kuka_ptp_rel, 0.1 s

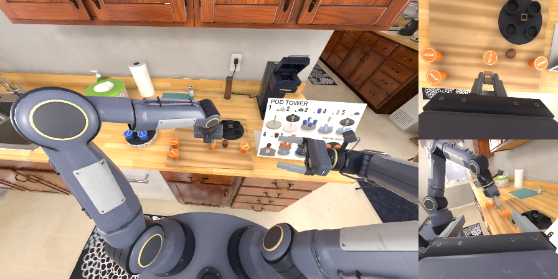R joints 33 1 -6 119 54 92 52, 332 -218 1163, 26 95 -18, 96 -28 -7, 110. L joints -16 27 22 104 -44 56 59, 451 35 1051, 30 -1 -96, -2 -100 1, 22. Torso joints 540. Base. Camera 48 5 1549, 63 5 -77, 8 -100 0

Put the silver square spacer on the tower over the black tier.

L: PTP_REL {A1 2.78, A2 -1.79, A3 -0.38, A4 -0.36, A5 1.27, A6 0.17, A7 -4.22}
L: GRIP(16.9)
